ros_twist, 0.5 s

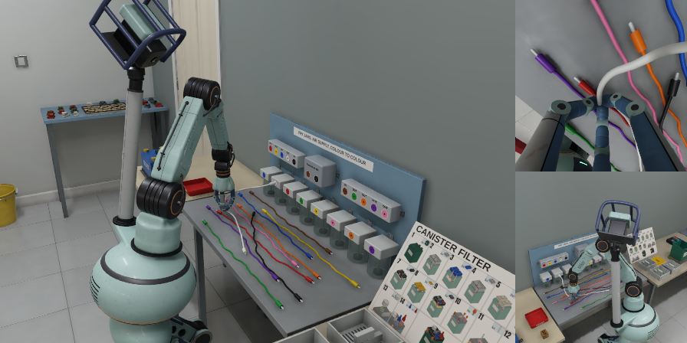R 310 280 37, 0 -1 -100, 41 -91 1, 0, tips 0 -10 144, 9 3 146, -2 4 145. Base. Camera -397 -1257 871, 46 81 -37, 87 -49 0

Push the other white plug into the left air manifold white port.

twist: {linear: {x: -0.001, y: 0.040, z: -0.017}, angular: {x: 0.01, y: 0.00, z: 0.19}}
gripper: {position: 0.056}
thumb: {thumb_x: 0.000, thumb_y: 0.000, thumb_z: 0.000}
index: {index_x: 0.000, index_y: 0.000, index_z: 0.000}
middle: {middle_x: -0.001, middle_y: 0.000, middle_z: 0.003}
cmd_vel: {linear: {x: 0.000, y: 0.000}, angular: {z: 0.000}}
